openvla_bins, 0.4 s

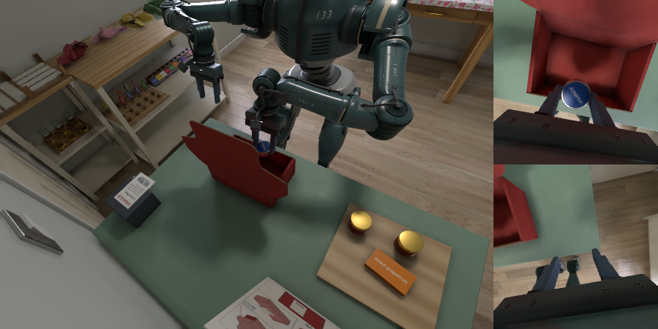R -134 -244 886, 2 72 69, -83 -38 41, 60. L 54 -57 772, 1 72 69, -82 -39 42, 50. Base. Camera 704, -14 -59 -80

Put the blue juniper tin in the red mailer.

128 128 128 128 128 128 139 127 136 134 128 128 127 110 128 128 128
